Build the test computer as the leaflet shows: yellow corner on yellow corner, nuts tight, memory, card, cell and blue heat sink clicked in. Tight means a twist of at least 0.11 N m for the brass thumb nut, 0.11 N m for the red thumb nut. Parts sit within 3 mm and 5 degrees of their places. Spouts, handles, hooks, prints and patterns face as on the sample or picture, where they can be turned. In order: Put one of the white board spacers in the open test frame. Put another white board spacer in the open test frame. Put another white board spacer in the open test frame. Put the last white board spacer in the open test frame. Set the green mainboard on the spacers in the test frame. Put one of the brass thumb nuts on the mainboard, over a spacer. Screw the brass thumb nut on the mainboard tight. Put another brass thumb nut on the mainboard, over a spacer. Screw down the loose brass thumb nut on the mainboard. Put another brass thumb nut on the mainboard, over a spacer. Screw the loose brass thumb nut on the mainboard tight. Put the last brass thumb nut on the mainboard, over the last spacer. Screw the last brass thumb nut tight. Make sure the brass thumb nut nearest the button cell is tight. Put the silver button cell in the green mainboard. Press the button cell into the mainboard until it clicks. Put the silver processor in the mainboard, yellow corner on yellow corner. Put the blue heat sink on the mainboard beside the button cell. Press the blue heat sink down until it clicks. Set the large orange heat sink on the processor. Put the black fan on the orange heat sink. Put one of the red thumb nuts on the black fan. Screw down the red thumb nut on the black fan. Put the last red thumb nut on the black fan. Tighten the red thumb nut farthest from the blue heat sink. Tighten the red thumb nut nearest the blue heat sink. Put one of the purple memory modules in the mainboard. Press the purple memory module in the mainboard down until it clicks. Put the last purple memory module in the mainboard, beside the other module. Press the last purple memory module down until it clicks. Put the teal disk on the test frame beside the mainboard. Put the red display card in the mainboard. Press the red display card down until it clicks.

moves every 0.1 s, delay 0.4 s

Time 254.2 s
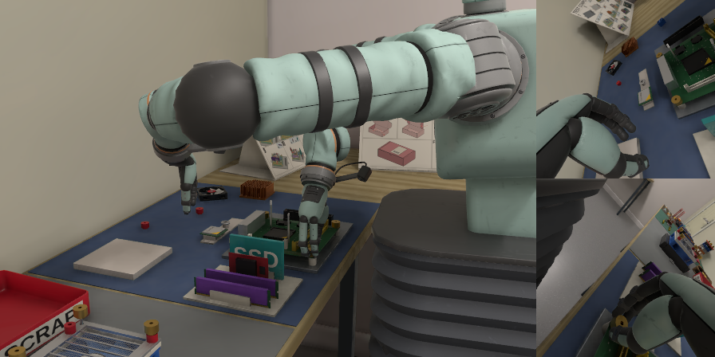C516 R520603493501600500453500412009t510528604i520548604m505551605e534533583 L465579489500600500507500400028t513481605i520440606m506441605e488522398

R499498500500516501500
R499498500500516500500t509522491i498492497
R499498500500516500500
R499499500501515500500
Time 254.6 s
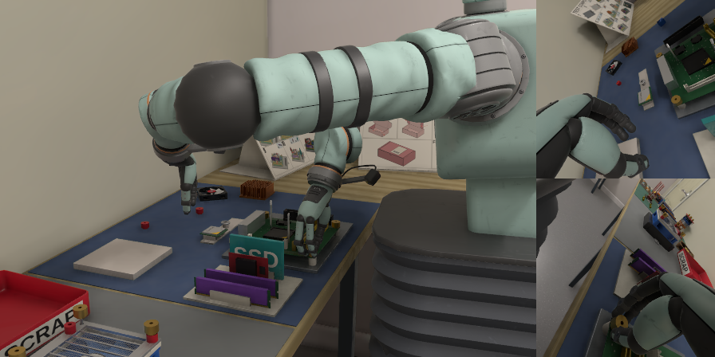C516 R520603493501600499434500425008t508529603i520547604m505551605e537541583 L465579489501600500507500400028t513481605i520440606m506441605e488522398

R499498501501515501500t512522491m499488494
R499498501500513501500
hold
Rt514522491
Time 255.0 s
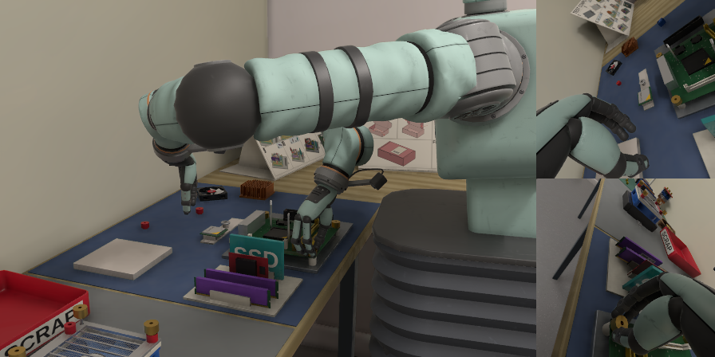C516 R520603493501600500416501445007t506529603i520546604m505551605e538548581 L465579489500600500507500400028t513481605i520440606m506441605e488522398

hold
Rt515523490
Rt508512496i499496498m500494497
Rt499500500i500499500m500500501
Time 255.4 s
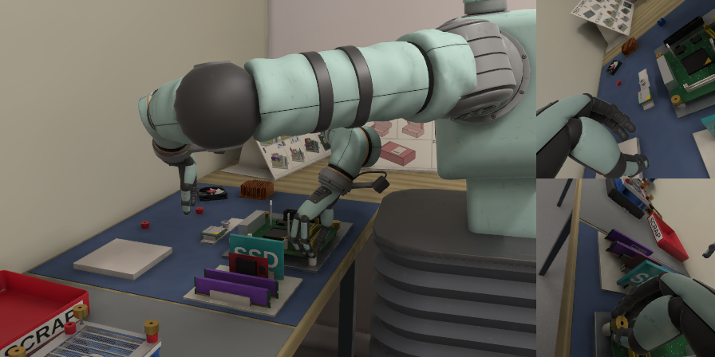C516 R520603493500600499412500452007t506529603i520546604m504551605e539551579 L465579489500600500507500400028t513481605i520440606m506441605e488522398

Rt499499500i500501500m500501500
Rt500499500i500502500m500502500
Rt501499500i500503500m500502500
R501499501t501498500i500502500m500503500
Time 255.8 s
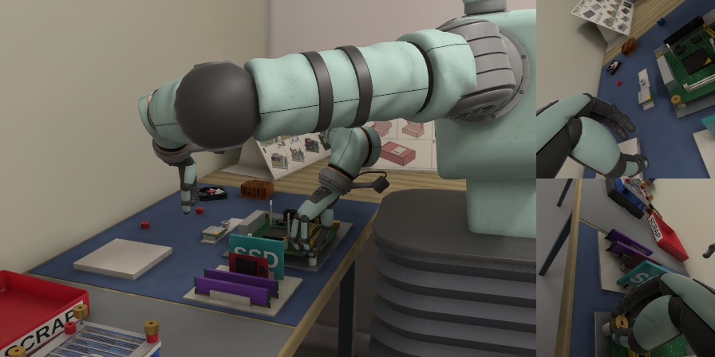C516 R520603493500600499412500452008t507528603i521547604m504551605e539551579 L465579489501600500507500400028t513481605i520440606m506441605e488522398

Rt503496500i500506500m500504500
Rt505495500i499507500m501503500
Rt505497501i499506501
hold
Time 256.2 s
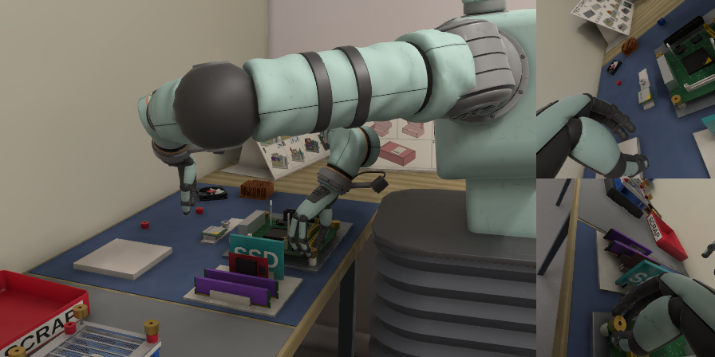C516 R520603493500600499412500453014t507525604i521550605m504554605e539551579 L465579489501600500507500400028t513481605i520440606m506441605e488522398

hold
hold
R501499500500491500500t501500500e496487505
R501499500500474500500
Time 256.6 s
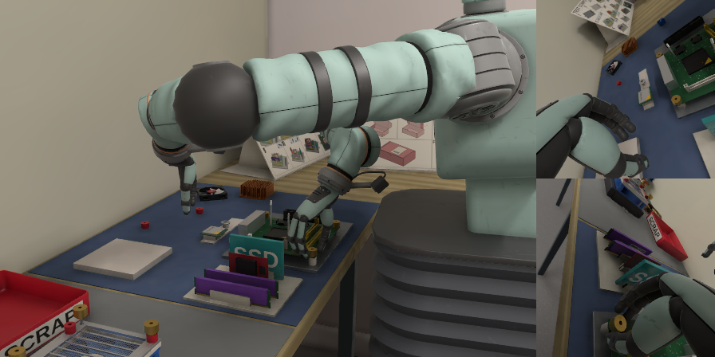C516 R520603493500600499412500453023t512521604i520557605m505556605e539551579 L465579489501600500507500400028t513481605i520440606m506441605e488522398

R501499500500462500500
R501498501500458500500
R501498501500458499500
R502499500499458499500e473438480
R500498499499468500500
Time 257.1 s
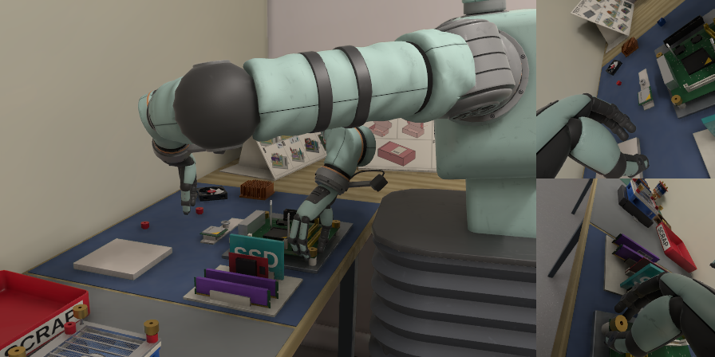C516 R520603493500600500433500425022t513522604i520557606m505556605e537541583 L465579489501600500507500400028t513481605i520440606m506441605e488522398

R498498500499486500500
hold
R502498501500500500500
hold
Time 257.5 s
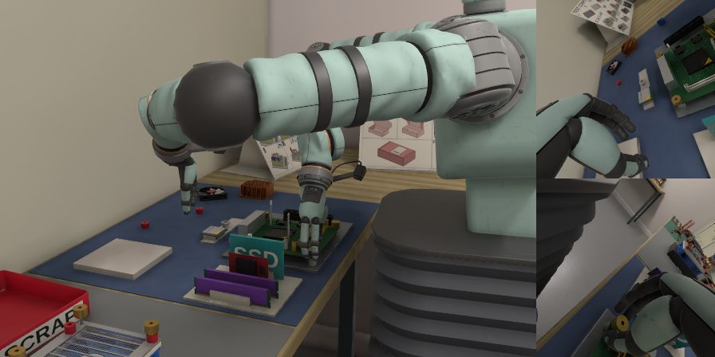C516 R520603493501600500486500401022t513522604i520557606m505556605e527518577 L465579489501600500507500400028t513481605i520440606m506441605e488522398

hold
Rt500505500i500494500m500496500
hold
Rt500505500i500494500m500496500
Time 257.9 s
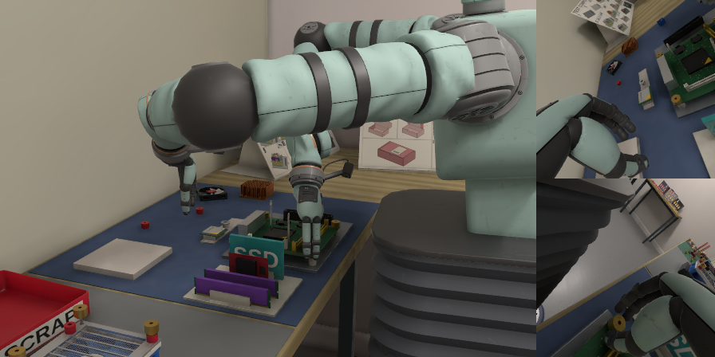C516 R520602493501600500488500401022t513522604i520557606m505556605e526516575 L465579489501600500507500400028t513481605i520440606m506441605e488522398

Ri500495500m500496500
Rt500499500m500496501
Rt500506498i500496498m500499499
Rt501516495i499492497m500495497
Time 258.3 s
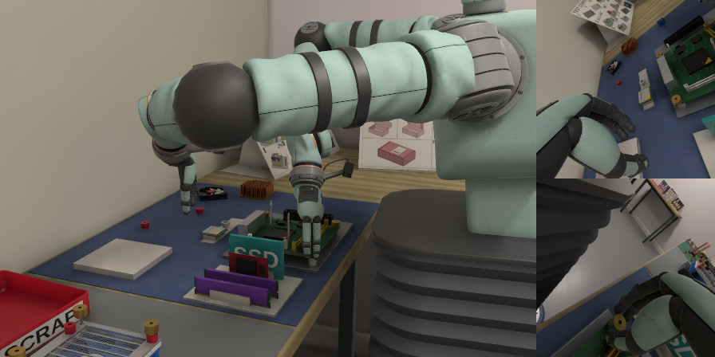C516 R520603493501600500488500401015t513525605i520552606m505553605e526516575 L465579489501600500507500400028t513481605i520440606m506441605e488522398

Rt503525490i498489495m499492495
R501499500t503525489i497488495m499491495
Rt504524490i497487495m499491496
Rm500491496
hold
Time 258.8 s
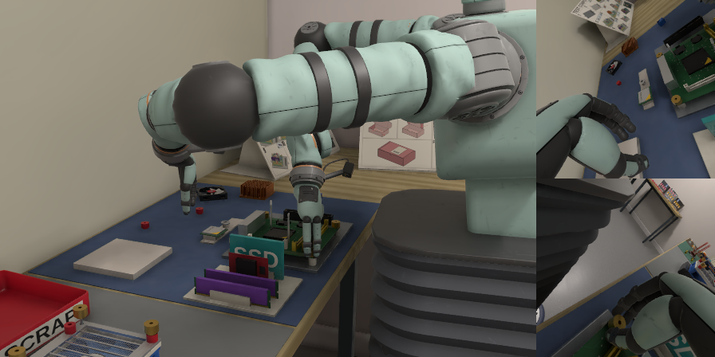C516 R520603493501600500488500401011t512527604i521550605m505550604e526516575 L465579489501600500507500400028t513481605i520440606m506441605e488522398

Rt504517494i498490496m501495498
R502499499500503500500t504518493
R502499499500510500500t504521492i498488496m500494497
R502498500500514500500t505524490i498488495m499492496
R502498500500515500500t505525489i498488495
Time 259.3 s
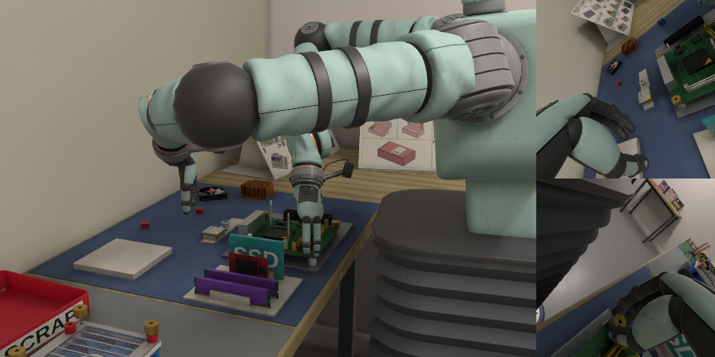C516 R520603493501600500488500401009t512528604i520550605m505549604e526516575 L465579489501600500507500400028t513481605i520440606m506441605e488522398

R502499500500516501500t506524490i497487495m499491496
R502499500500516501500t507524490
R502498499500516500500
R502498499500516500500
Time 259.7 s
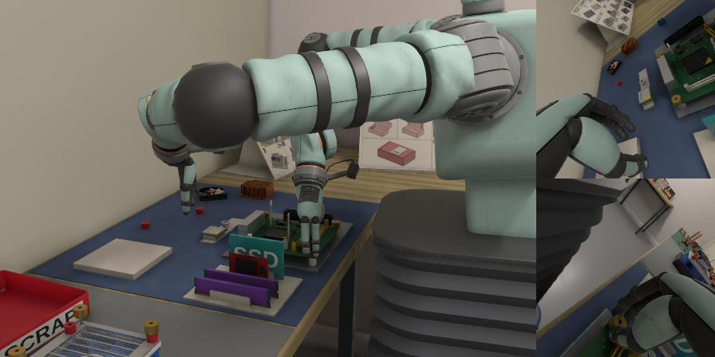C516 R520603493501600500473500404009t510528604i521549605m505550604e531526581 L465579489501600500507500400028t513481605i520440606m506441605e488522398

R501498499500516500500t510523490i496487494
R501498500500516500500
R501498500500516501500
R500498500500516501500
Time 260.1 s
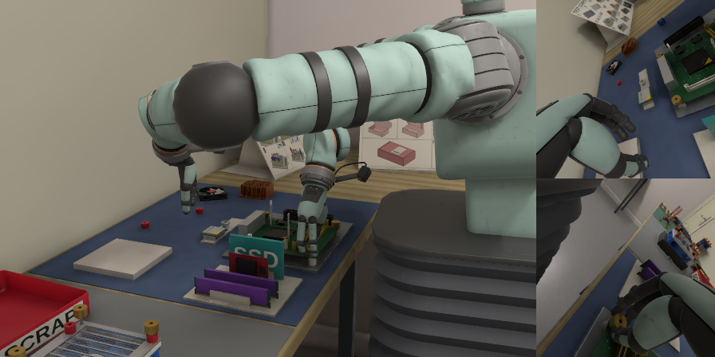C516 R520603494501600500451500413007t508529603i521549605m504549604e535535584 L465579489501600500507500400028t513481605i520440606m506441605e488522398

R500498501500516500500t508523490i498488495m500489495
R500498501501516500500
R500498501501516500500
R500499501500516501500
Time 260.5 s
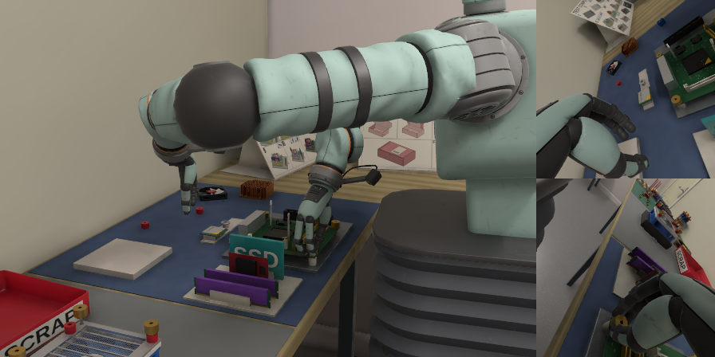C516 R520602493501600499431500427008t511529604i519548605m504551605e538543583 L465579489500600500507500400028t513481605i520440606m506441605e488522398

R500498501500512501500t511522490m501488494e500508494
R500498502500506500500
hold
hold
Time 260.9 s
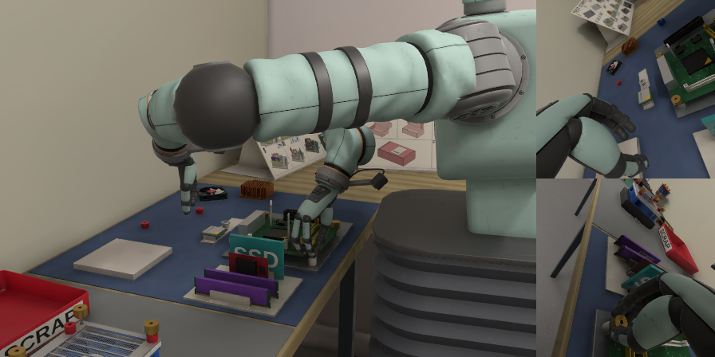C516 R520602493501600500416501446007t509529603i520547605m504551605e539550580 L465579489501600500507500400028t513481605i520440606m506441605e488522398

Rt507512496i498494498m499493497
Rt499500500i499500500m499500500
Rt500499500i500501500m500501500
Rt500498500i500502500m500501500
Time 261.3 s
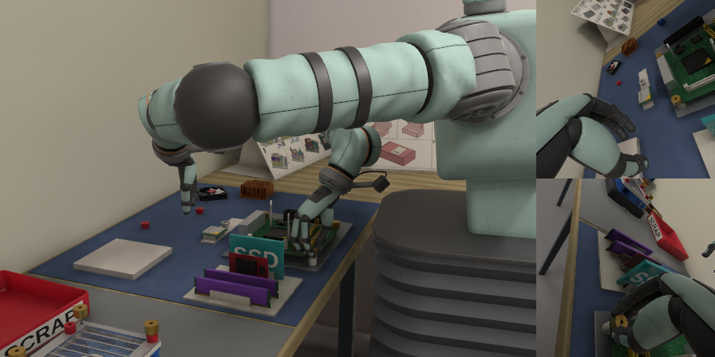C516 R520602493501600499412500452010t508529603i521548605m506553605e539551579 L465579489501600500507500400028t513481605i520440606m506441605e488522398

Rt501498500i500502500m500502500
Rt501498500i499502500m500503500
Rt502495500i499505499m500504500
Rt503496501i499506500m500502500
Rt503496501i499506500
Rt503498501i499502501
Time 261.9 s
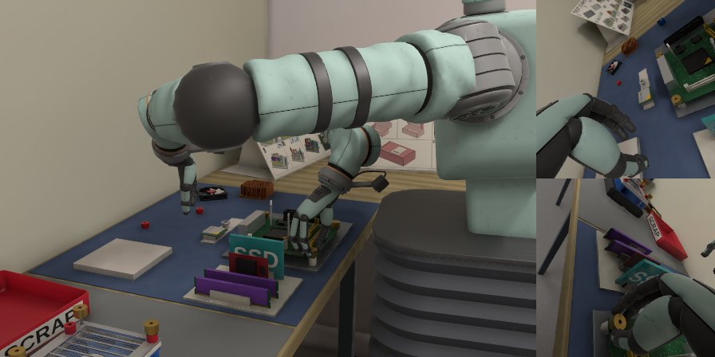C516 R520602494501600499412500453014t508527604i521552605m506555605e539551579 L465579489501600500507500400028t513481605i520440606m506441605e488522398

hold
Ri500499500
hold
hold
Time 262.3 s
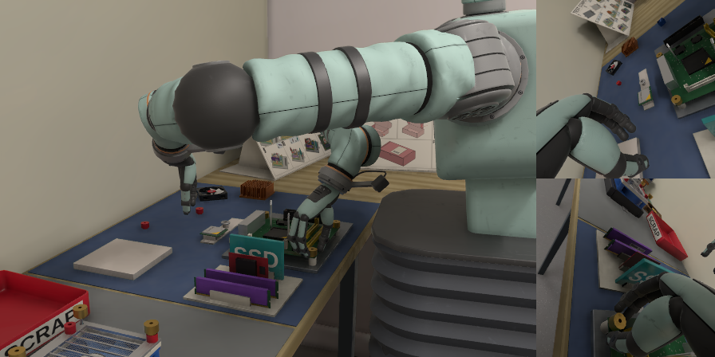C516 R520602494501600499412500453023t512522605i520558606m506557605e539551579 L465579489501600500507500400028t513481605i520440606m506441605e488522398

R501490500t500497500i500503500m500503500
R500479502
R496470511500501500500
R492464521
R486469535500502500500
R481478547501503500500
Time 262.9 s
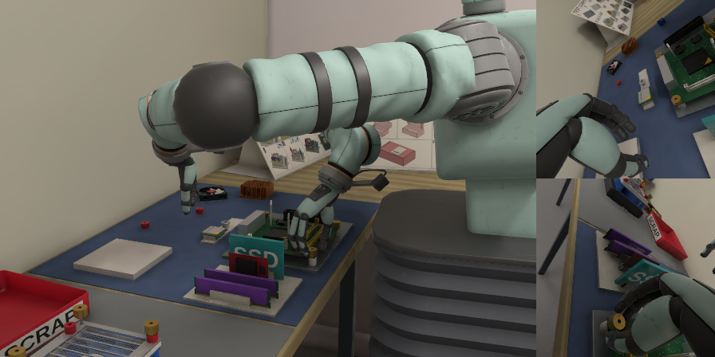C516 R520598494500600499412500453026t512520605i520559605m506559605e538548580 L465579489501600500507500400028t513481605i520440606m506441605e488522398

R479487553
R478495555500502500500
R478502555500503500500e536479527
R479507552500503500500e530484519
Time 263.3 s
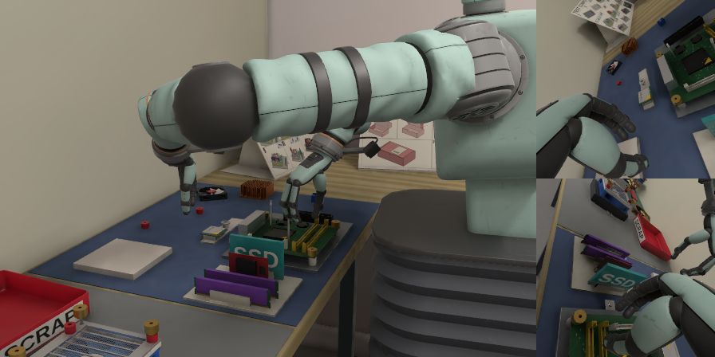C516 R514586506501600499411500455029t512519605i520560605m506560605e543534593 L465579489501600500507500400028t513481605i520440606m506441605e488522398

R481516545500503500500e523495512
R485523537
R492524523501501501500
R497520509
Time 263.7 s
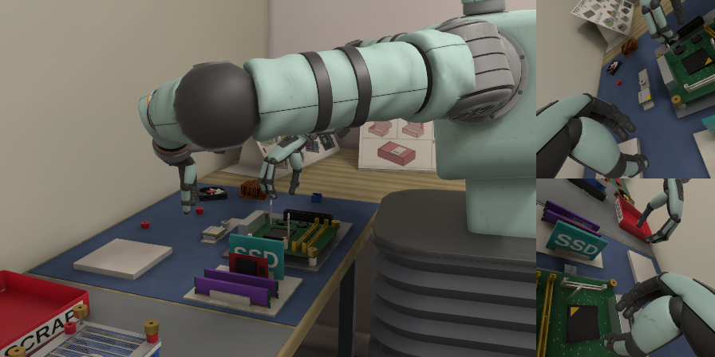C516 R504586530501600499409501458029t512519605i520560605m506560605e559524606 L465579489501600500507500400028t513481605i520440606m506441605e488522398

R500510501
R501502499
hold
hold
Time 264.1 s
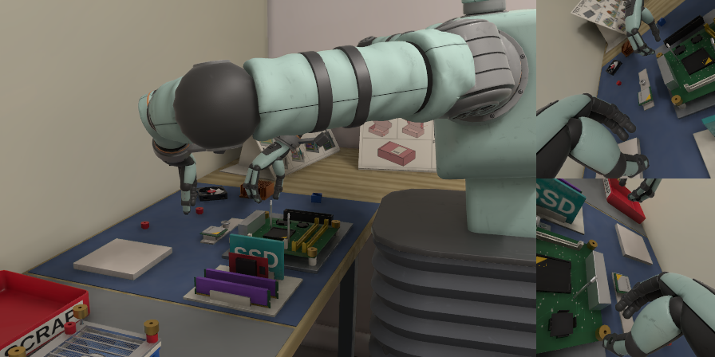C516 R499596544501600499408500460029t512519605i520560605m506560605e564527608 L465579489501600500507500400028t513481605i520440606m506441605e488522398

hold
hold
hold
R500498499
hold
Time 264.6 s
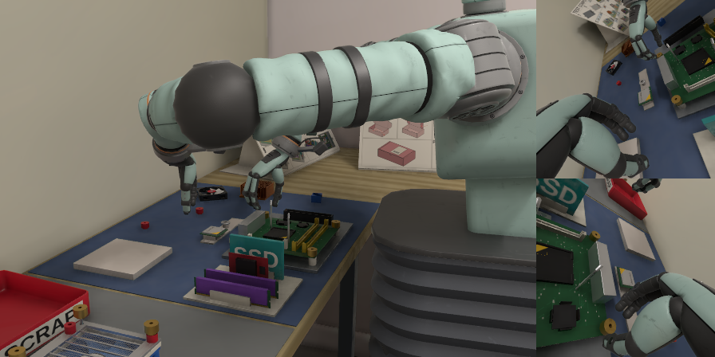C516 R498598544500600500408500460029t512519605i520560605m506560605e564528608 L465579489501600500507500400028t513481605i520440606m506441605e488522398

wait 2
R501503500t501504500i500498500m500498500
R501508499t501512498i500494499m499495499
R501510499t501504499i500498499m500498499
R501510499t501512497i500494499m500494498
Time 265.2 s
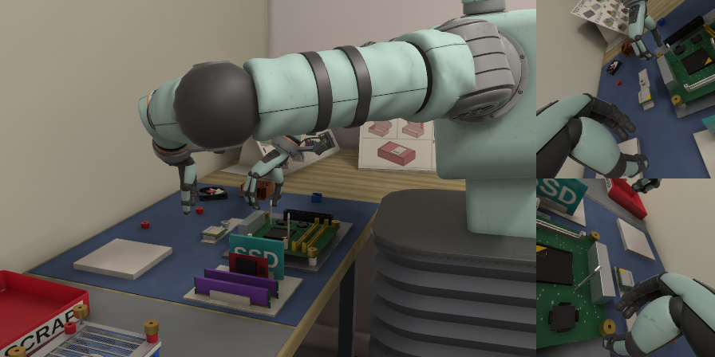C516 R498597544500600500408500460029t512519605i520560605m506560605e564528607 L465579489501600500507500400028t513481605i520440606m506441605e488522398

Rt500496501i500501501m500500501
R501500500t500495501i500501501
Rm500502501
hold
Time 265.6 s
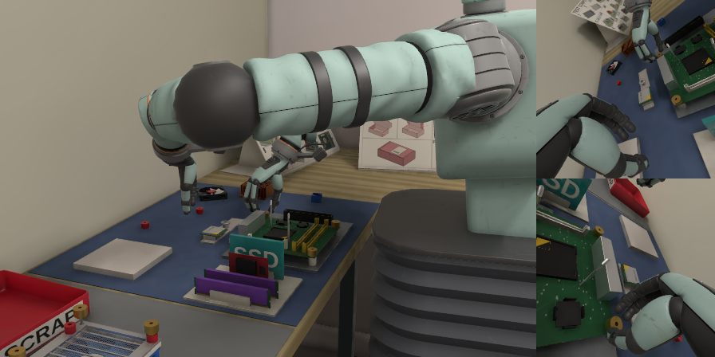C516 R498602544500600500408500460018t513526604i520556605m505556604e564531607 L465579489501600500507500400028t513481605i520440606m506441605e488522398

Rt500503500i500496500m500497500
Rt500506500i500494500m500495500
Rm500495500
Rt500505500i500495500m500495500
Rt500501500i500499500m500499500
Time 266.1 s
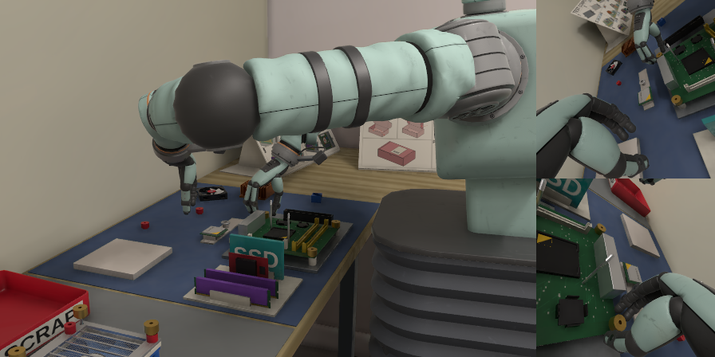C516 R498602544500600500408500460023t513521604i520556606m505557605e564532607 L465579489501600500507500400028t513481605i520440606m506441605e488522398

Rt500508497i499495498m500496498
Rt501516494i499492497m499493496
Rt502521492i498489496m499490495
hold
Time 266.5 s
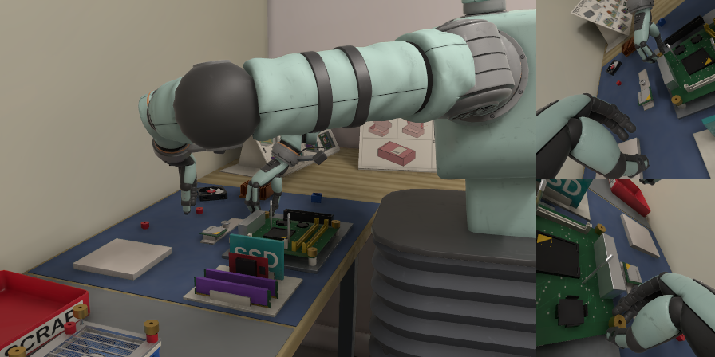C516 R498603544500600500408500460010t513528604i520550605m505551605e564532607 L465579489501600500507500400028t513481605i520440606m506441605e488522398

hold
R500498499500507499500
R500498499500515499500
R501499499500517500500i498490496
R500498500500517501500
R500498500501517501500
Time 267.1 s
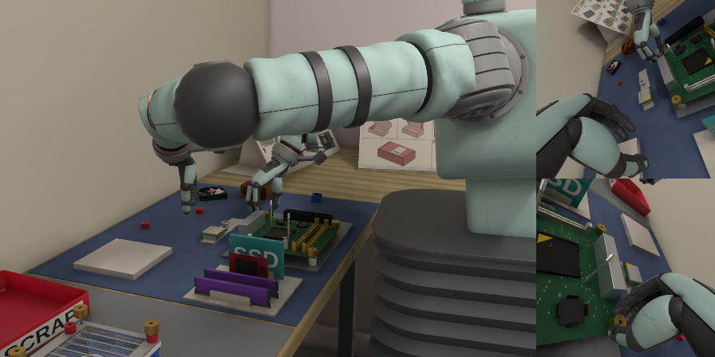C516 R498603544501600500405501468009t513528604i520549605m504550604e564533607 L465579489500600500507500400028t513481605i520440606m506441605e488522398

R500499500501517500500
R500498500500517500500
R500498501500517500500t506520492e492507494
R501499501500517500500
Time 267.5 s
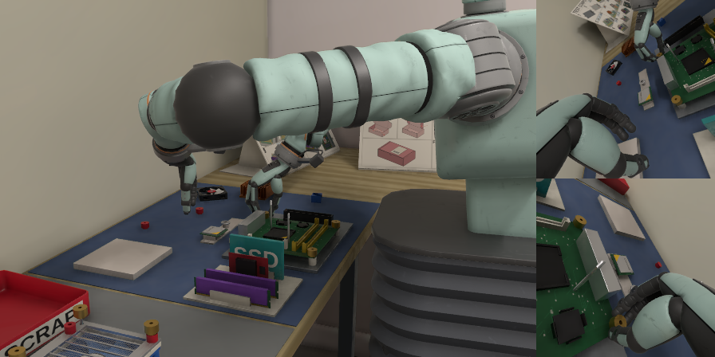C516 R498602544501600500400501490008t510528604i520549605m504550604e563538605 L465579489500600500507500400028t513481605i520440606m506441605e488522398

R501499501501517500500t509520492m500491496
R501499501501517500500
R501499502500517500500
R501499502500517500500t512519492m500489495
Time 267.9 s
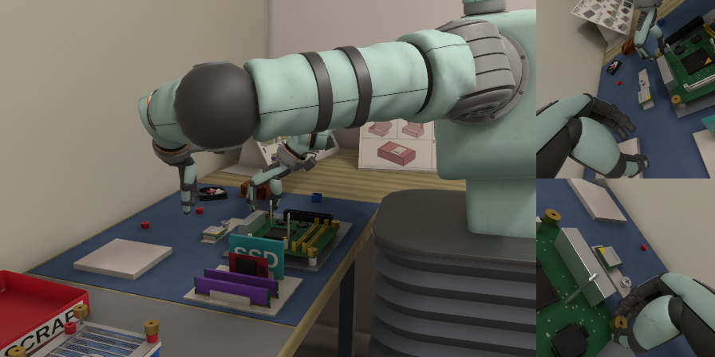C516 R498603543501600499401501516008t508529603i520548605m505551605e560542602 L465579489501600500507500400028t513481605i520440606m506441605e488522398

R501499501501517500500
R501499499501517500500t513519492i498490496m500491496
R500498499500516499500e490506490
R500498498500510499500
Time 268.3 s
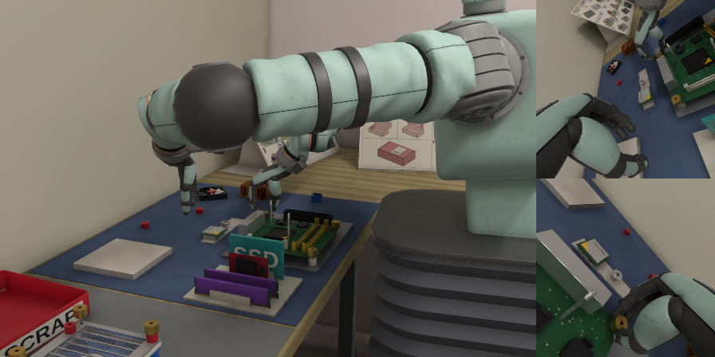C516 R498603544500600499410501544007t507529603i520549605m505549604e558547599 L465579489501600500507500400028t513481605i520440606m506441605e488522398

Rt514519492i497488495m499494497
hold
Rt516519492m499493497
R500498498500500500500t513515495i497491497m500495498
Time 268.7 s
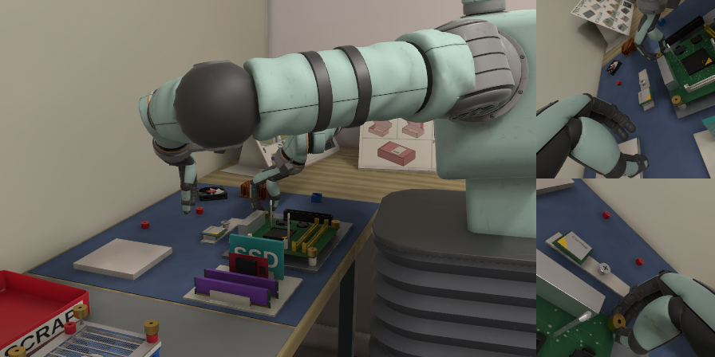C516 R498603544501600500420501560006t507530603i521549605m506548604e554550595 L465579489500600500507500400028t513481605i520440606m506441605e488522398

Rt504505499i499497499m500498499
Rt500499500i500501500m500501500
Rt500499500i500501500m500502500
R501499499t501498500i500502500m500502500
Rt502498500i500503500m500502500
Rt503495500i500506500m500505500
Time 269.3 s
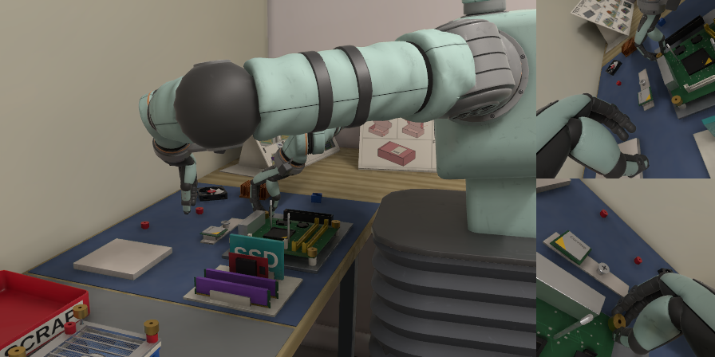C516 R498603544500600500420500560008t506529603i521550605m505549604e554550595 L465579489500600500507500400028t513481605i520440606m506441605e488522398

Rt506495501m500506501
Rt506496501
Ri499501500
hold
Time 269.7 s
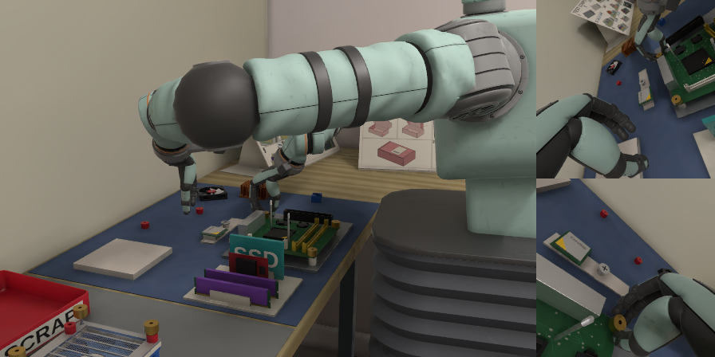C516 R498603544501600500420501560014t506526603i521553605m505552604e554550595 L465579489501600500507500400028t513481605i520440606m506441605e488522398

hold
R501498499500497500500
R501498500500481500500
R501499500500463500500
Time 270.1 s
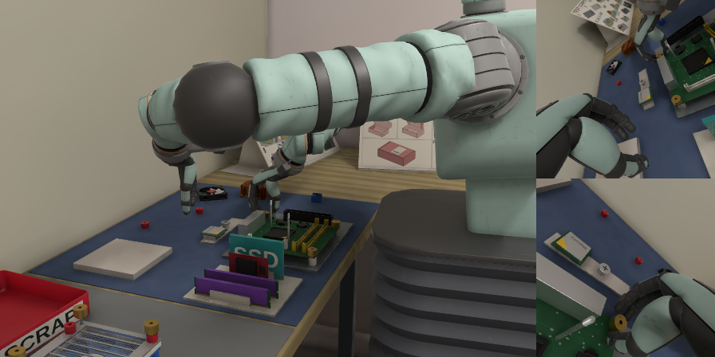C516 R498603544501600500420501560022t512522604i520557605m505557605e554550595 L465579489501600500507500400028t513481605i520440606m506441605e488522398

R501499500499456500500e519473523
R501498501499454500500
R502498500499454500500
R501498500499457501500
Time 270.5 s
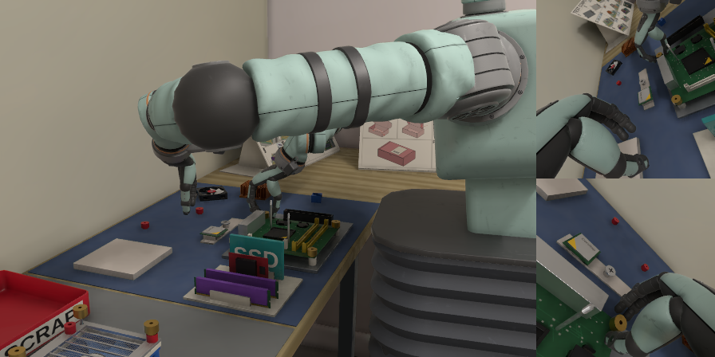C516 R498603544501600500406501535022t512522604i520556605m505557605e558546599 L465579489501600500507500400028t513481605i520440606m506441605e488522398

R500498500499474501500
hold
hold
R501498500500499500500
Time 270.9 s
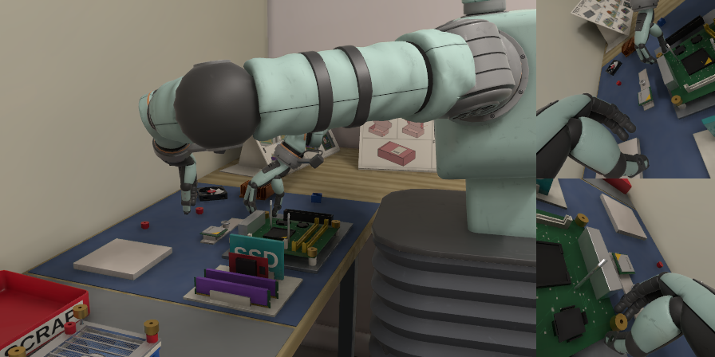C516 R498603544501600500407501464023t512522604i520557605m505557605e564534606 L465579489501600500507500400028t513481605i520440606m506441605e488522398

hold
hold
Rt500502500i500497500m500497500
Rt500504500i500495500m500495500
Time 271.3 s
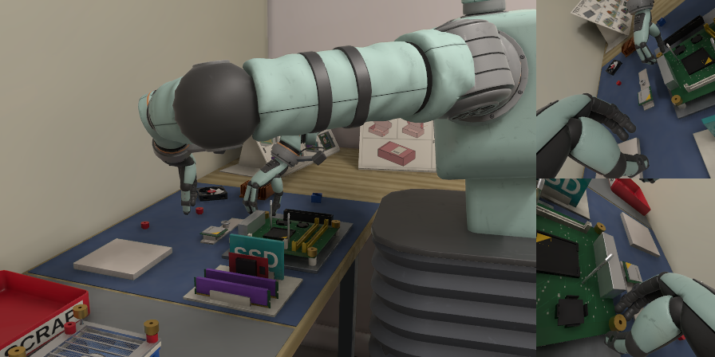C516 R498603544501600500408501460022t512522604i520557605m505557605e564532607 L465579489501600500507500400028t513481605i520440606m506441605e488522398

hold
Rt500504500i500495500m500495500
Rt500503500i500496500m500495500
Rt500501500i500498500
Rt501507498i499496498m500497498
Rt502517494i498492497m500493496
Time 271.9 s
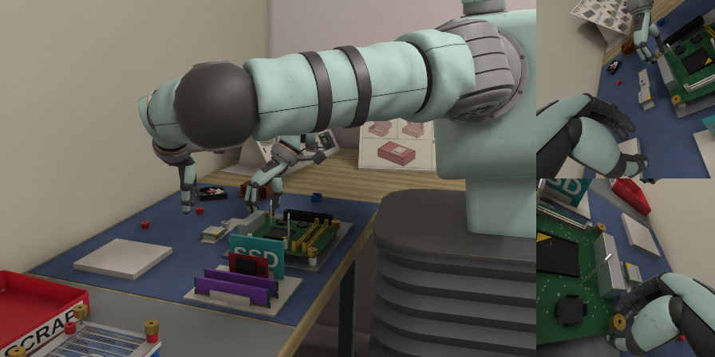C516 R498603544501600500408501460015t512525604i520552605m505552605e564532607 L465579489501600500507500400028t513481605i520440606m506441605e488522398

Rt502518494i499492497
Ri499491497m500493497
Rm500493497
Ri498490497m500492497
Rt501517494
R501499499500501500500t501518493m499492496
R501499499500507500500i498490496
R501498499500513500500e498506498
R501498499500515500500
